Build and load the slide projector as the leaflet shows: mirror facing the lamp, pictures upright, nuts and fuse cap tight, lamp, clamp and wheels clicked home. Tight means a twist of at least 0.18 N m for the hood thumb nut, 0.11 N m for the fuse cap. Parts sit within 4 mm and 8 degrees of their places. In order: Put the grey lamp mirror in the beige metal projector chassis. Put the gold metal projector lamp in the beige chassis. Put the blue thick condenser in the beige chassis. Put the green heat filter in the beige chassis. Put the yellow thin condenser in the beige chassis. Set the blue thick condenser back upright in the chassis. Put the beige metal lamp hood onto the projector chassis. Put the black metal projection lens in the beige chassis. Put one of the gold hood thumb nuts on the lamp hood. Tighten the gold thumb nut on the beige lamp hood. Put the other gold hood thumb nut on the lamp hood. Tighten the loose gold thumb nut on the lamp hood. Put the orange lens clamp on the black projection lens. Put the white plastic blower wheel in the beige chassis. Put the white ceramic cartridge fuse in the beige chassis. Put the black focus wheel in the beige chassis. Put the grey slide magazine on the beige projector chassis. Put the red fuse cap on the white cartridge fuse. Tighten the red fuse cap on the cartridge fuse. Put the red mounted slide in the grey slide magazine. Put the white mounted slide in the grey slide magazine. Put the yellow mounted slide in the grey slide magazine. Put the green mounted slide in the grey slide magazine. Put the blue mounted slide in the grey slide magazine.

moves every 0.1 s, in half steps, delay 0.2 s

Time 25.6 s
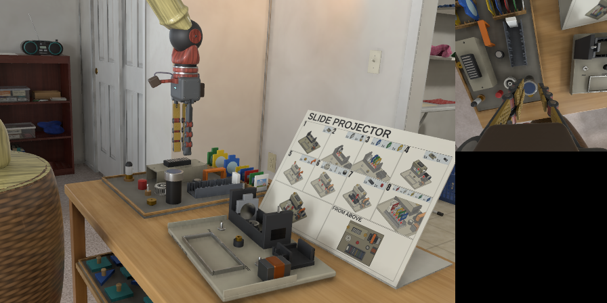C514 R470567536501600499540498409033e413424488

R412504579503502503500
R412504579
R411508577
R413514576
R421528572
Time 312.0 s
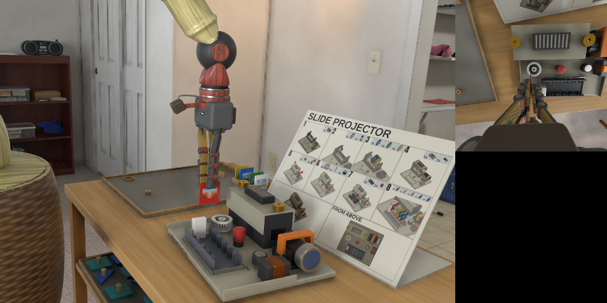C514 R492574476498600501543502410002e425427462

R495534462
R499526488
hold
R498496500
hold
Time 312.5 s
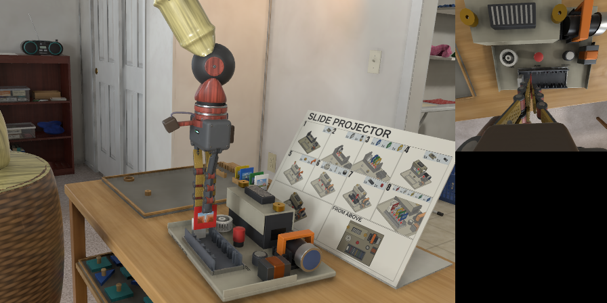C514 R492580462499600499542500409002e428429458

hold
hold
hold
R497496503
hold
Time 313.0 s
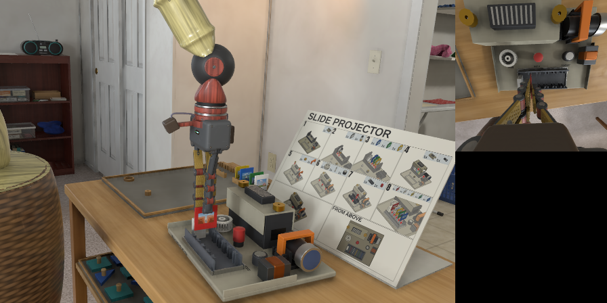C514 R492580462499600499542500409002e428429458

hold
hold
hold
R496500501502502500500
R492502502502504500500
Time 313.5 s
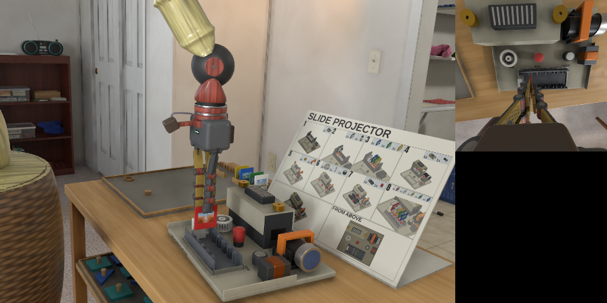C514 R492580462499600499542500409002e428429458

R492506502
R496506501
R498508500
R498508500
R496508501
